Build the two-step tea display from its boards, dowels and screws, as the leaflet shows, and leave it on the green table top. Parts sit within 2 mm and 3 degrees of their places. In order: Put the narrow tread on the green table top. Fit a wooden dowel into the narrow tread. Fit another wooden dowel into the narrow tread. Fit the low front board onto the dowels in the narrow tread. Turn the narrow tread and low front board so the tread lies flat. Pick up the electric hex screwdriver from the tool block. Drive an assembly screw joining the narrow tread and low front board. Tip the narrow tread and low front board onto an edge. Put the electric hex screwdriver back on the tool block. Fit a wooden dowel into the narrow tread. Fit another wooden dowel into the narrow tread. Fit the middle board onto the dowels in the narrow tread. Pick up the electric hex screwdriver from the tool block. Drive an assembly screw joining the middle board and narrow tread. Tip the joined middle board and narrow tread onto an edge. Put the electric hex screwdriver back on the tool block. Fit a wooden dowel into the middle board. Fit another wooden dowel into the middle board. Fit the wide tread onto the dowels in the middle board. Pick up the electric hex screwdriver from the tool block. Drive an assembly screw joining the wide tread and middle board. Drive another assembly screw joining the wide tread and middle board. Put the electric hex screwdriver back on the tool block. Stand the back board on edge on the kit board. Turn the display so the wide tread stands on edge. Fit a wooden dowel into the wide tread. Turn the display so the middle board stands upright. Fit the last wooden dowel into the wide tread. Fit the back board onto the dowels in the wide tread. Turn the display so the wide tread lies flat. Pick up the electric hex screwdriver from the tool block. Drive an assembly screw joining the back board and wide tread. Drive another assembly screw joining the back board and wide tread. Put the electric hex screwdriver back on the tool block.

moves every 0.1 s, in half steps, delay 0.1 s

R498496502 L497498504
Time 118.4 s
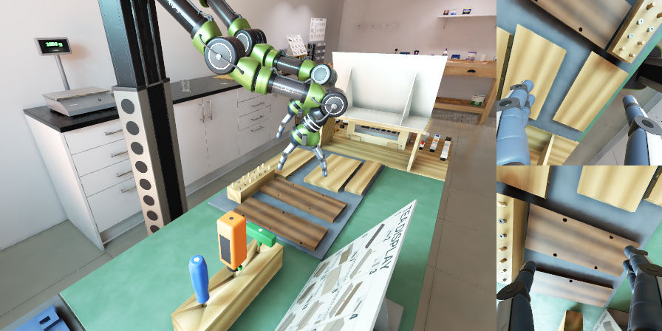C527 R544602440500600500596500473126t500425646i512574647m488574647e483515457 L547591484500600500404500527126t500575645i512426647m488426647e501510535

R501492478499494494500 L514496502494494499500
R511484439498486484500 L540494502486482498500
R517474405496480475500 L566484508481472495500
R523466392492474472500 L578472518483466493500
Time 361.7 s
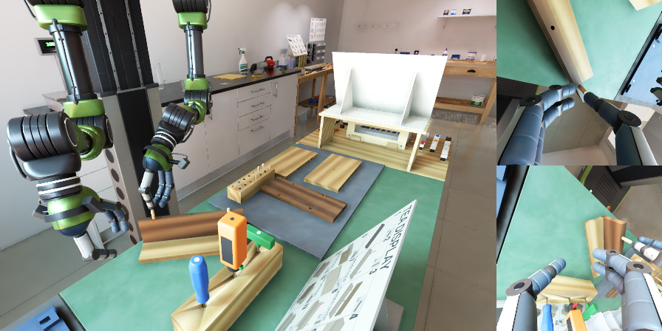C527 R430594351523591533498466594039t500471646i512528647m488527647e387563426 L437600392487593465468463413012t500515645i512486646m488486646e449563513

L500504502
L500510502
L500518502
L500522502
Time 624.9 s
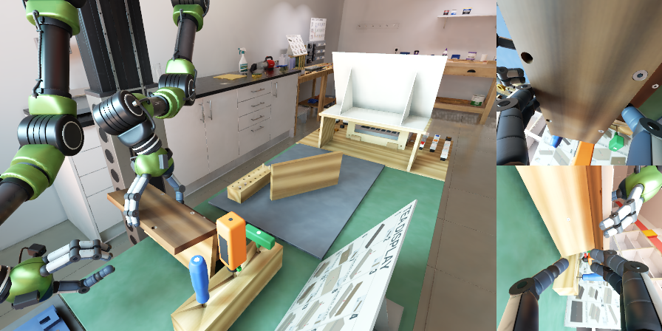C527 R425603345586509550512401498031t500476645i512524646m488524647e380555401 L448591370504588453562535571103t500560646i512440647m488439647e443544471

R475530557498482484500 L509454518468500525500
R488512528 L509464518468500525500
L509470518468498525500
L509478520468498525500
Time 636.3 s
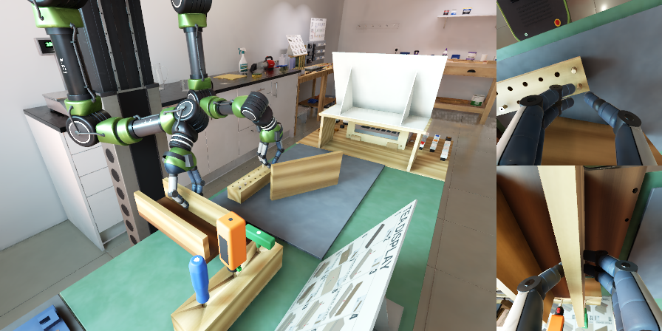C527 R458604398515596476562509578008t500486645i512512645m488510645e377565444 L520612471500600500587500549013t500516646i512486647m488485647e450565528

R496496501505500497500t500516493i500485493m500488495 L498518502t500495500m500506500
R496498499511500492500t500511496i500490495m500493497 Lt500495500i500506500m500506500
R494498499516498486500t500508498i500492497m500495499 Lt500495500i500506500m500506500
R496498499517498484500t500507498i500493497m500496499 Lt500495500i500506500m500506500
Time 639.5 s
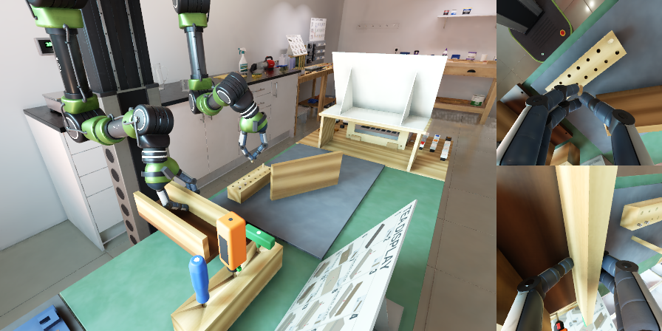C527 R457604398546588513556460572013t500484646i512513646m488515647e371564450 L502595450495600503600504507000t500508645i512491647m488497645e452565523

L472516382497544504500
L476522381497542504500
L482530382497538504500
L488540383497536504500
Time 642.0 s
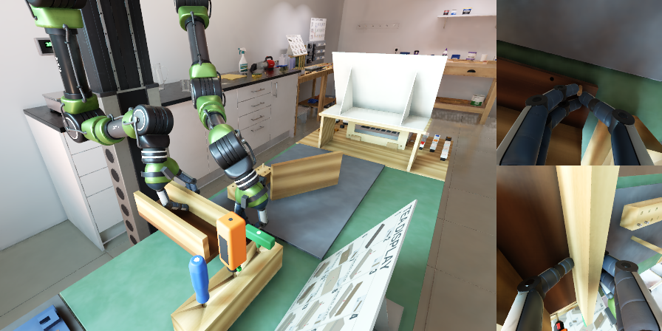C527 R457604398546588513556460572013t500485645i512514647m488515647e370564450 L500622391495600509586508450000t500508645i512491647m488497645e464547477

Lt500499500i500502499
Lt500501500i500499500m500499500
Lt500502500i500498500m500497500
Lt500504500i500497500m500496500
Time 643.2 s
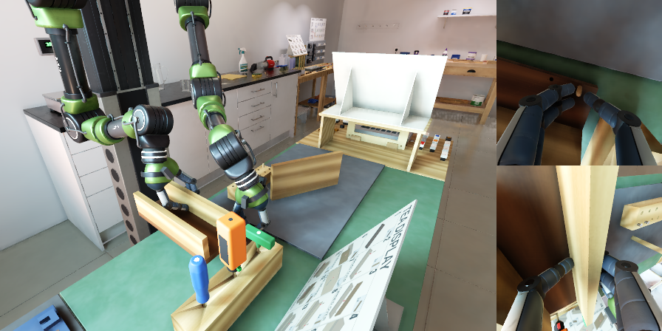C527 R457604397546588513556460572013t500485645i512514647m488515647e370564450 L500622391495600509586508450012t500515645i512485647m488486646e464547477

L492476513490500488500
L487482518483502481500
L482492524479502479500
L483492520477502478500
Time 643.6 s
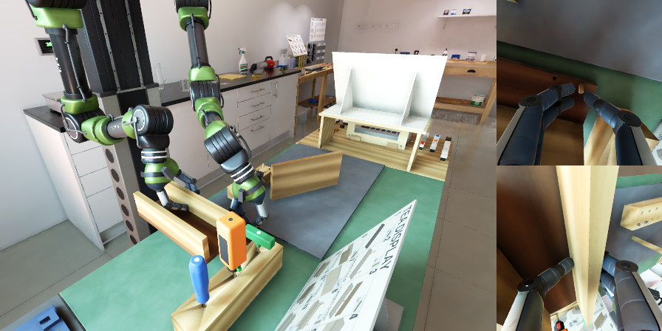C527 R457604397546588513556460572013t500485645i512514647m488515647e370564450 L498618393503600502586498449013t500515645i512485647m488486646e459553486

L490494515484500485500
hold
hold
L500500502
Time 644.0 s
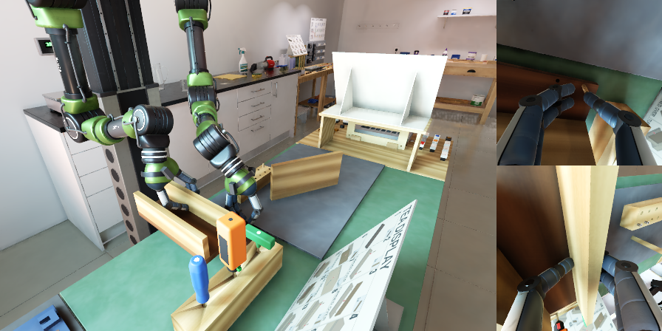C527 R457604398546588513556460572013t500485645i512514647m488515647e370564450 L497618395512599493585486450013t500515645i512485647m488486646e457556492

hold
hold
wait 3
L499496504
hold
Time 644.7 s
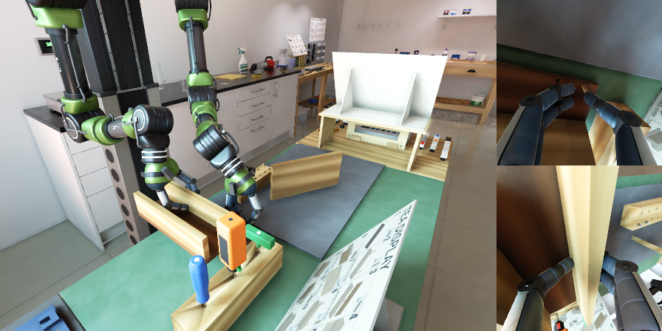C527 R457604397546588513556460572013t500485645i512514647m488515647e370564450 L497618395512599493585486450013t500515645i512485647m488486646e457557492

hold
hold
L500504502
L500510502
L500514502
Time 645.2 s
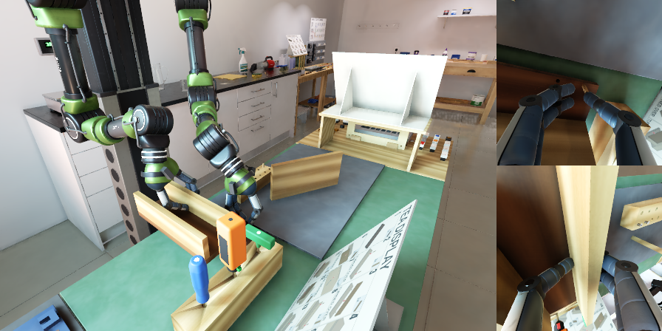C527 R457604397546588513556460572013t500485645i512514647m488515647e370564450 L497618395512599493585486450013t500515645i512485647m488486646e457557492

L497516504
L497518504
L497520504
L497524504500500500500
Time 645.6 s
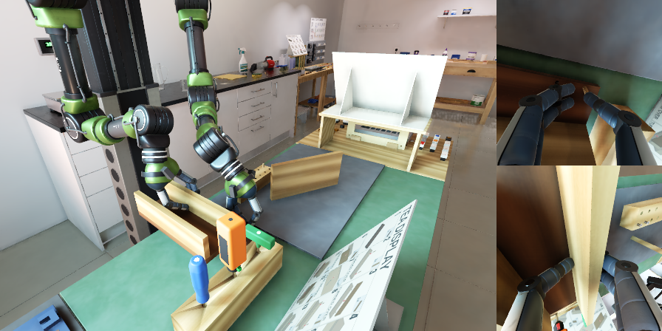C527 R457604398546588513556460572013t500485645i512514647m488515647e370564450 L497620395512599493585486450013t500515645i512485647m488486646e457556492

L497526504t500501501
L495524505
L495520505
Lt500502502
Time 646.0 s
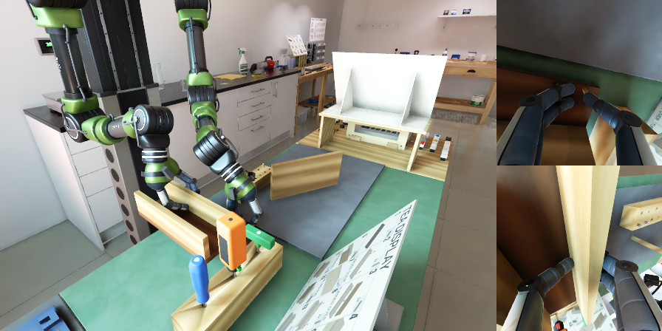C527 R457604398546588513556460572013t500485645i512514647m488515647e371564450 L497622395513599492585485450012t500514644i512485647m488486646e457556491

hold
Rt500506497m500494498
Lt500503503
hold
L495516505t500506503i500498500m500497501
L497506504t500507503
L499492504t500507502m500498500
L501466504t500507502
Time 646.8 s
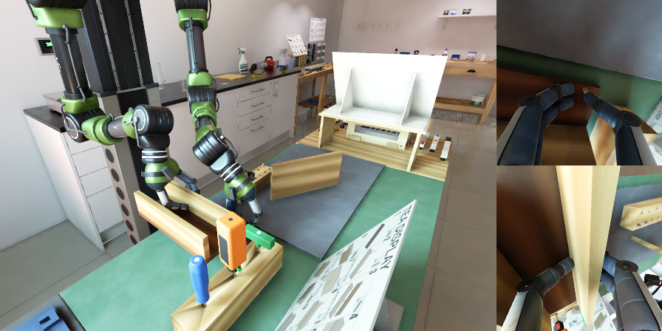C527 R457604398546588513556460572013t500485645i512514647m488515647e371564450 L497621395513599492585485450015t500516646i512484647m488484647e457556492

L502440510t500503501i500502500m500502500
L504416529t500497499
L508408554502498502500t500495499m500502500
L513408573501498504500t500495499
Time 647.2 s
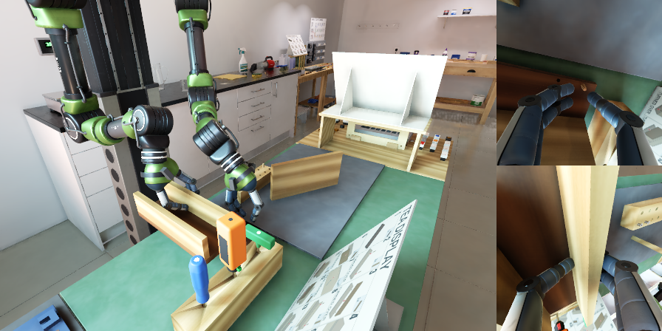C527 R457604397546588513556460572013t500485644i512514647m488515647e370564450 L497613397512599493585486450019t500520647i512484647m488484647e457558494

L517416586503498505500t500497499
L518426594503498505500
L519436600503498505500
L520450608503498505500
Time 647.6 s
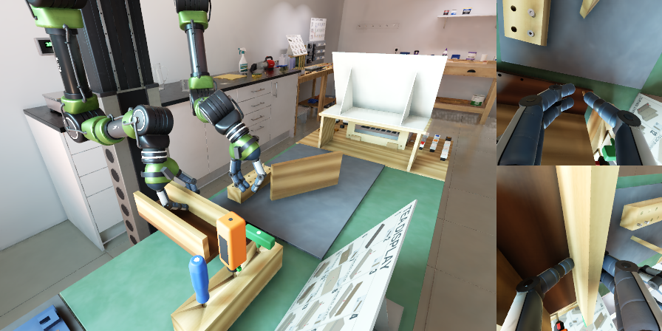C527 R457604398546588513556460572013t500485644i512514647m488515647e370564450 L500597411510599494586488451013t500516646i512485647m488485647e456561504

L523464613505498505500
L523478617505498505500
L524488619503498505500
L522498619503498505500
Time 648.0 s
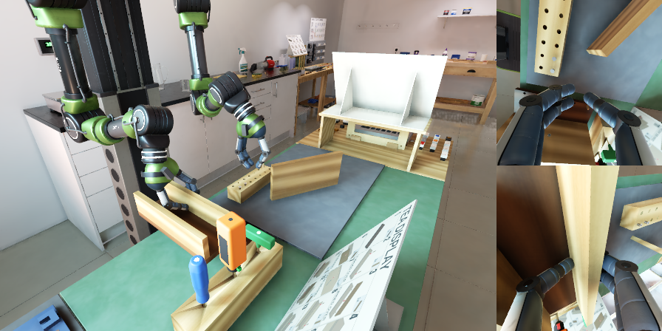C527 R457604398546588513556460572013t500485645i512514647m488515647e370564450 L504590433506600496587492452013t500515646i512485647m488485647e453564520

L523508617503498505500
L521524614503498505500
L521540611503498505500
L518556604503498505500
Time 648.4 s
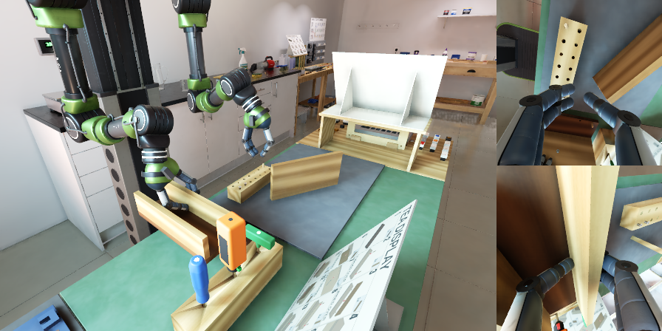C527 R457604398546588513556460572013t500485645i512514647m488515647e370564450 L508591451504600497588495452013t500515646i512485647m488485647e448565531

L518566596503498505500
L517578590504498503500
L514578579504498503500
L508556552
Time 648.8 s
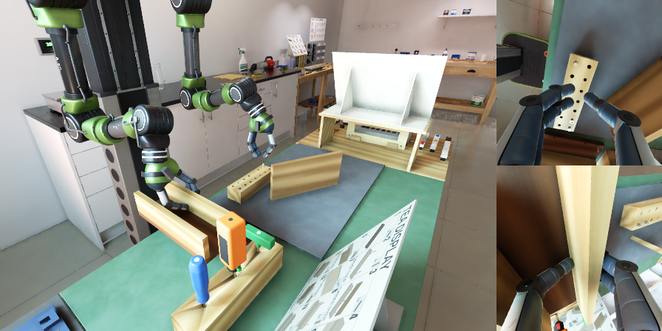C527 R457604398546588513556460572013t500485645i512514647m488515647e371564450 L512603469500600499588499453013t500515646i512485647m488485647e439564541

L502526525
hold
L500500502
hold
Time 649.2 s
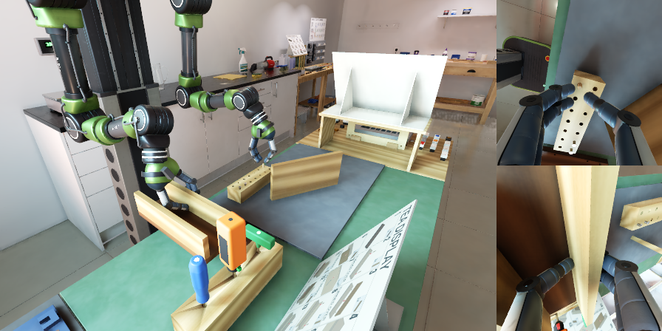C527 R457604398546588513556460572013t500485645i512514647m488515647e371564450 L513610476500600500589500454013t500515646i512485647m488485647e435563543

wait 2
L498510502
L498520500
L500528500
L500526500
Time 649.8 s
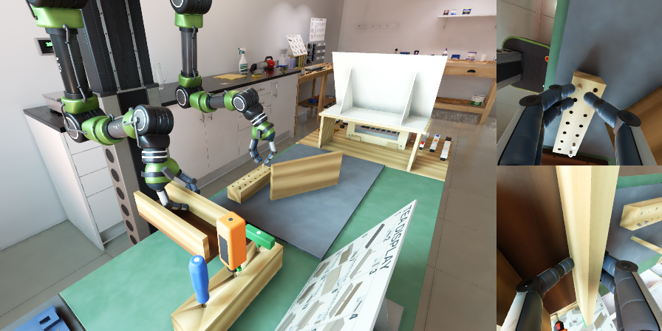C527 R457604398546588513556460572013t500485645i512514647m488515647e371564450 L513612476500600500589500454013t500515646i512485647m488485647e435563543

Rt500505499i500495498 L500518502
hold
hold
Lt500496500i500505500m500504500
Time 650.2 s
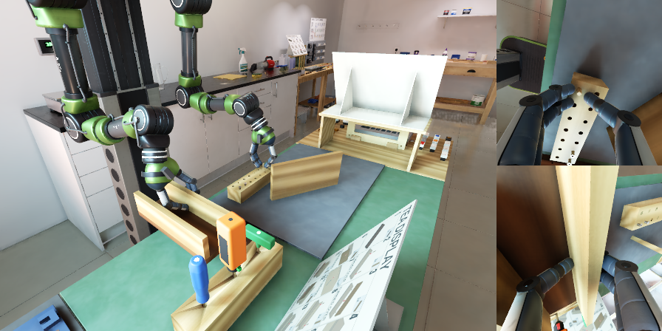C527 R457604398546588513556460572013t500484645i512513647m488515647e371564450 L513615475500600500589500454013t500515646i512485647m488485647e435563543

Lt500495500m500505500
Lt500495500i500506500m500505500
Lt500495500i500506500m500505500
Lt500495500i500506500m500505500
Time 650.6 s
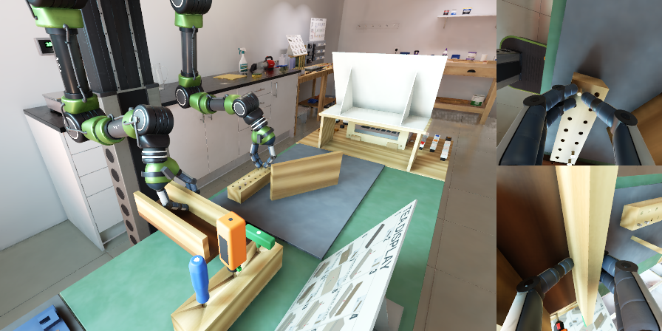C527 R457604398546588513556460572013t500484645i512513647m488515647e371564450 L513615475500600500589500454003t500511646i512490647m488490647e435563543

Lt500500499i500501500m500505500
Lt500497498i500504498m500502499
Lt500494497i500506497m500502498
hold
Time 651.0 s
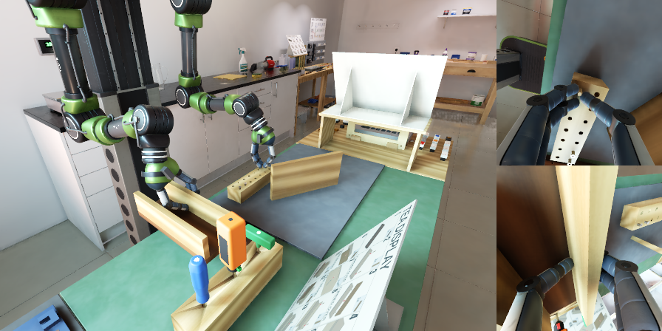C527 R457604398546588513556460572013t500484645i512513647m488515647e371564450 L513615475500600500589500454000t500509645i512491647m488495646e435563543

Lm500501499
hold
hold
Li500507497
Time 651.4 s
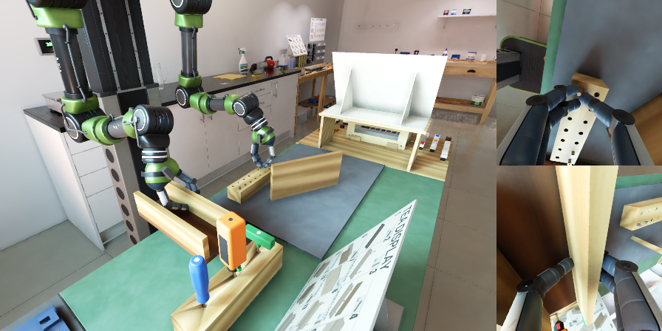C527 R457604398546588513556460572013t500484645i512513647m488515647e371564450 L513615475500600500589500454000t500508645i512491647m488496645e435563543

hold
hold
hold
hold
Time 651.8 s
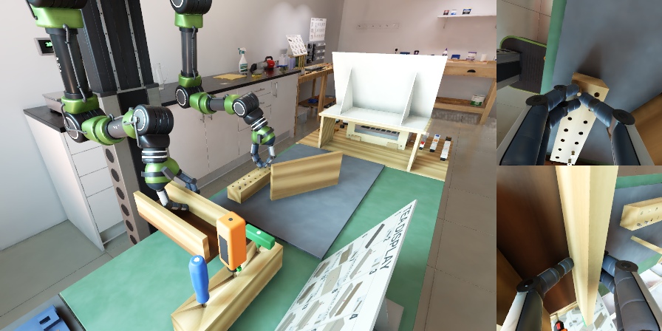C527 R457604398546588513556460572013t500484645i512513647m488515647e371564450 L513615475500600500589500454000t500508645i512491647m488496645e435563543

hold
hold
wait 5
L498500500
hold
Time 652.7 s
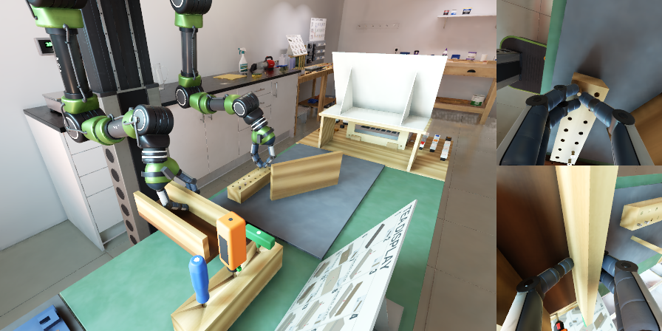C527 R457604398546588513556460572013t500484645i512513647m488515647e371564450 L513615475500600500589500454000t500508645i512491647m488496645e435563543

hold
hold
L498488500
L498478500
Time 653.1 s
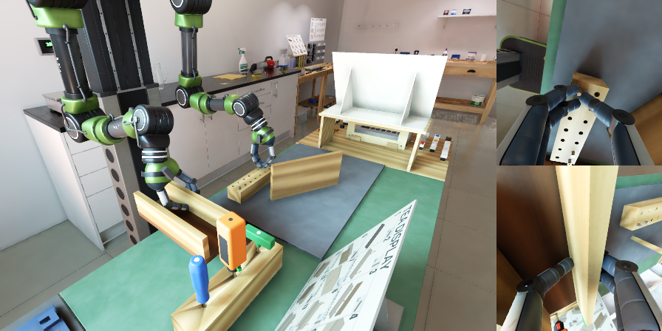C527 R457604398546588513556460572013t500484645i512513647m488515647e371564450 L513615475500600500589500454000t500508645i512491647m488496645e435563543

L498470500
L494468497
L471460477500504500500
L444456453502506502500
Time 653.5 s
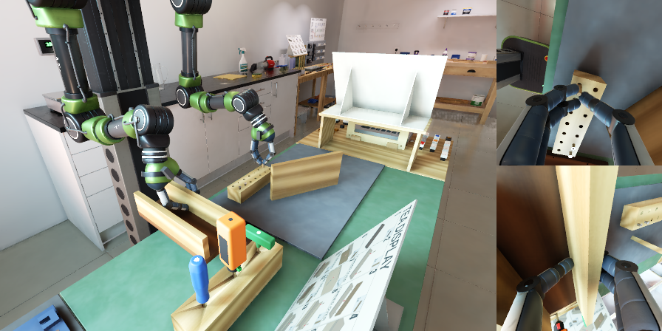C527 R457604398546588513556460572013t500484645i512513647m488515647e371564450 L513611475500600500589500454000t500508645i512491647m488496645e436563543

L421460433501510504500
L412470426501510504500
L407484423501510504500
L407494423501510504500
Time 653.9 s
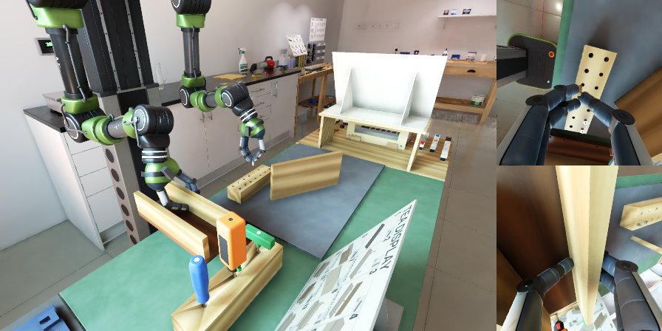C527 R457604398546588513556460572013t500484645i512513647m488515647e371564450 L501604464499600501586502449000t500508645i512491647m488496645e440564544

L407504421501510504500
L407512423503512505500
L407518421503512505500
L407526423501512506500
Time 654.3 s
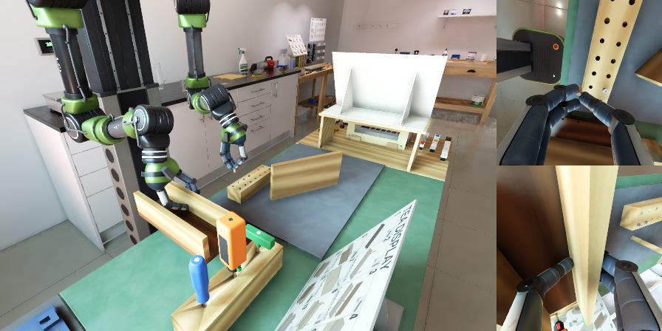C527 R457604398546588513556460572013t500484645i512513647m488515647e371564450 L484604450497600503583504444000t500508645i512491647m488496645e446565539

L408534425501510506500
L412544428501510506500
L416554430501510504500
L425558436499508504500t500496499i500508497
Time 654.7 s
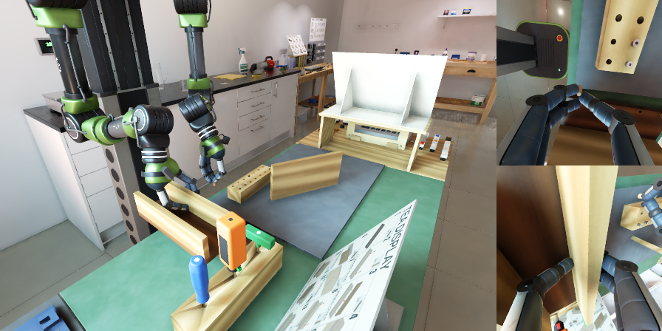C527 R457604398546588513556460572013t500484645i512513647m488515647e371564450 L468610436495600505578507438000t500508645i512491647m488496645e449565529

L448542458500506502500
hold
hold
hold
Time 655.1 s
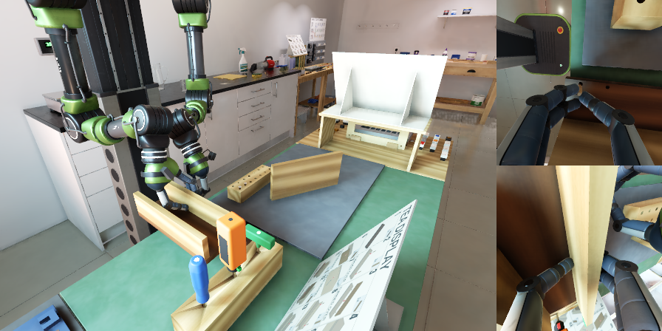C527 R457604397546588513556460572013t500484645i512513647m488515647e370564450 L457618427494600506576509435000t500508645i512491647m488496645e449565522

hold
hold
hold
L502508500499500496500
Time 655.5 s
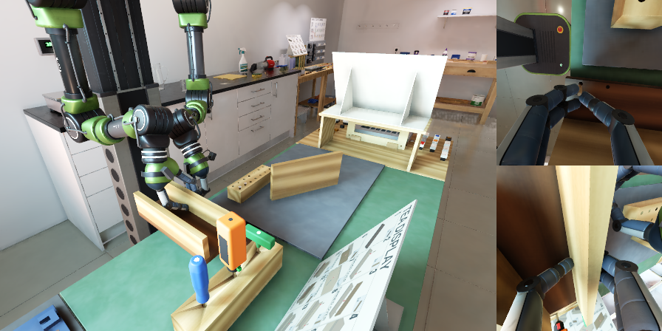C527 R457604398546588513556460572013t500484645i512513647m488515647e370564450 L458618427494600506576509435000t500508645i512491647m488496645e449565522

L504514499498500490500
L502520498498500490500
L500518500
L500512502
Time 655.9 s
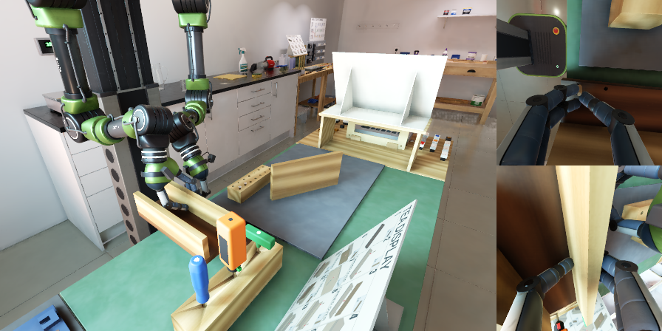C527 R457604398546588513556460572013t500484645i512513647m488515647e370564450 L458621427499600505576504435000t500508645i512491647m488496645e448565522

hold
hold
Lt500497499i500506498
Lt500499500i500502499
Lt500501500i500499500m500499500
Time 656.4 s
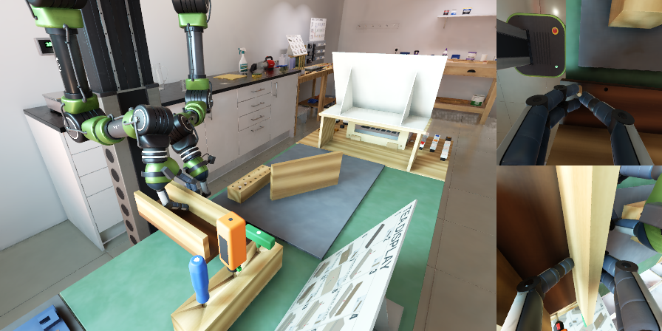C527 R457604398546588513556460572013t500485645i512514647m488515647e371564450 L458622427499600505576504435000t500508645i512491647m488496645e448565522

Lt500502500i500498500m500497500
Lt500504500i500497500m500496500
Lt500505500i500496500m500495500
Lt500505500i500496500m500494501
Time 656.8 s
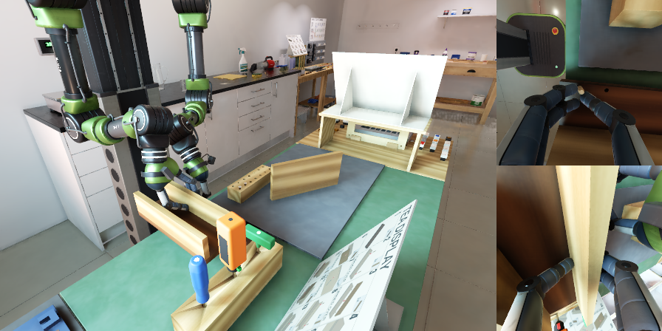C527 R457604397546588513556460572013t500485645i512514647m488515647e371564450 L458622427499600505576504435002t500510646i512489647m488493645e448565522

Lm500494502
Li500499499
hold
L499496504
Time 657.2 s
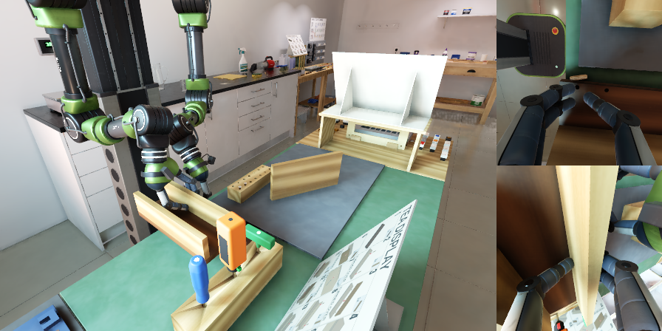C527 R457604398546588513556460572013t500485645i512514647m488515647e370564450 L458622427499600505576504435011t500515646i512486647m488487646e448565522

L497486508495500495500m500499500
L494474513491500493500
L486474522482500485500
L484482528477500480500
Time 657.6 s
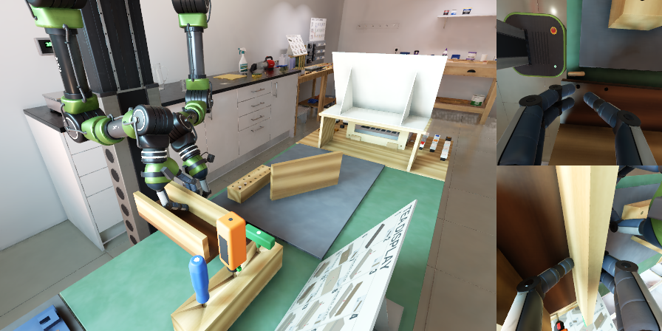C527 R457604397546588513556460572013t500485645i512514647m488515647e370564450 L458620428501600502576501435012t500515646i512486646m488486647e448565524

L486490522480500483500
hold
L497498504
hold
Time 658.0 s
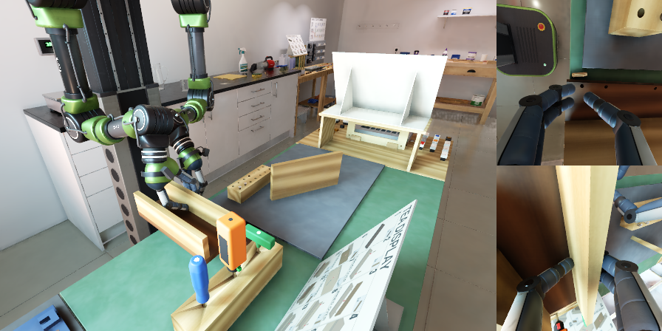C527 R457604398546588513556460572013t500484645i512513647m488515647e371564450 L456617431511599491575486436012t500515646i512486646m488486647e449565532

hold
hold
hold
L497504504
L495510505
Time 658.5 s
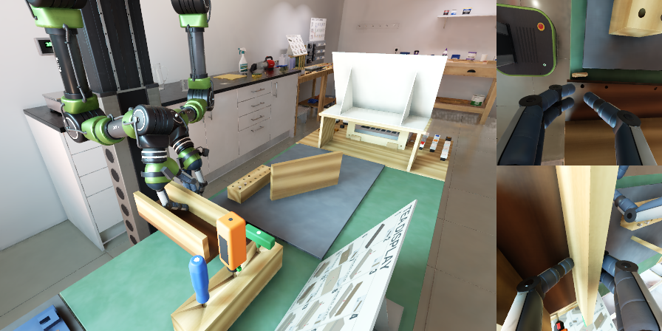C527 R457604398546588513556460572013t500484645i512513647m488515647e371564450 L456618431511599491576486436012t500515646i512486646m488486647e449565533

L495514505
L495516503
L497518504
L498518502
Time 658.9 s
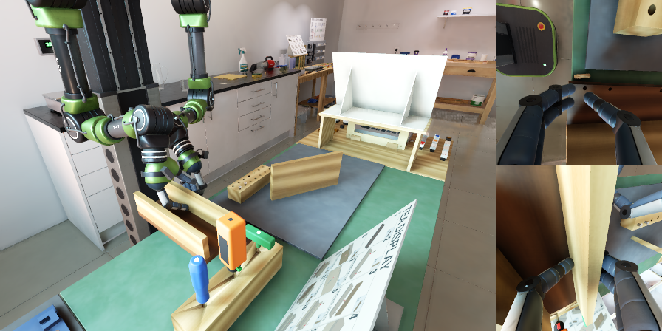C527 R457604398546588513556460572013t500484645i512513647m488515647e371564450 L455620431511599491576486436012t500515646i512486646m488486647e449565533

L497518504
L498516502
L499512504
L500506502
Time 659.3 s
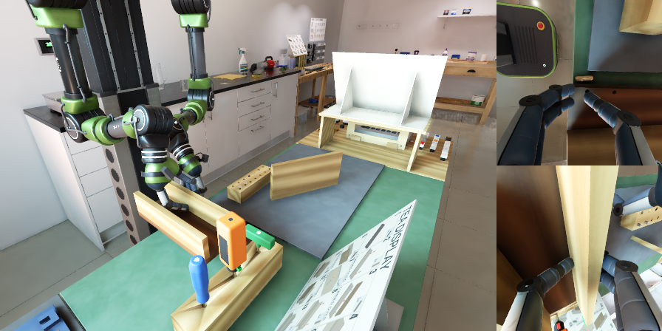C527 R457604398546588513556460572013t500484645i512513647m488515647e371564450 L455624432511599491575486436012t500515646i512486646m488486647e449565533

hold
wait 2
Lt500507500i500493500m500493500
hold
hold
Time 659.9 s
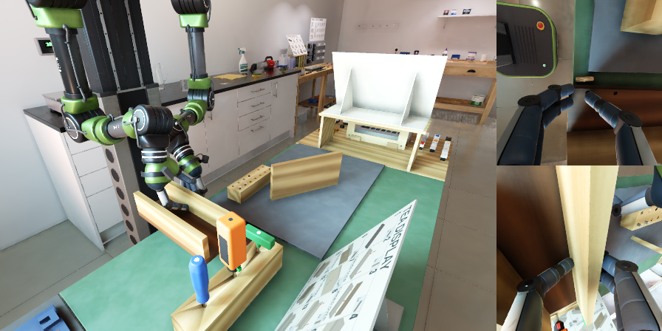C527 R457604398546588513556460572013t500484645i512513647m488515647e371564450 L455624431511599491576486436022t500520646i512481646m488481647e449565533

hold
hold
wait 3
L500490502
L500476502
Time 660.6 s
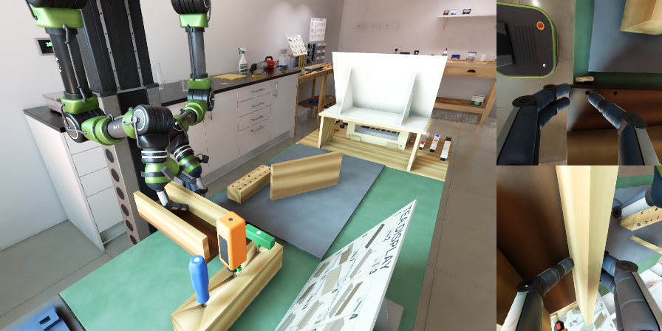C527 R457604398546588513556460572013t500484645i512513647m488515647e371564450 L455624431511599491576486436026t500522646i512479646m488479647e449565533

L500464502
L500460502
L500466500
hold
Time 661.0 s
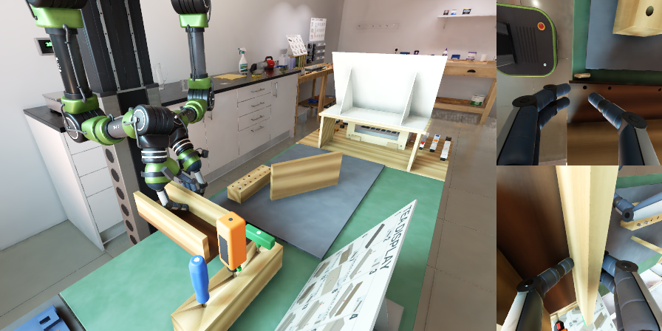C527 R457604398546588513556460572013t500484645i512513647m488515647e371564450 L455618431511599491576486436026t500522646i512479646m488479647e449565533

L500492502
hold
Lt500494500i500504500m500505500
L500500502
